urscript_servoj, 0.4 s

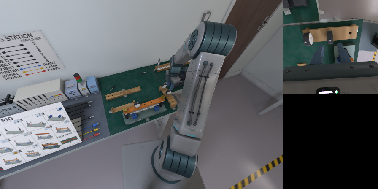R joints 26 34 10 106 -8 41 -115, 532 -153 150, 0 1 -100, -97 -23 0, 36. Torso joints 568. Base. Head -9 52. Camera -1 138 773, 61 -9 -78, -15 -99 0
servoj([0.4493, 0.5889, 0.1724, 1.8524, -0.1368, 0.7154, -2.0018])
rq_move(172)
set_torso([0.568])
set_base([0.000, 0.000, 0.0000])
set_head([-0.1487, 0.9000])

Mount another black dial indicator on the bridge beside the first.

servoj([0.4526, 0.6233, 0.1659, 1.8433, -0.1472, 0.6851, -2.0043])
set_base([0.000, 0.000, 0.0003])
set_head([-0.1463, 0.8999])
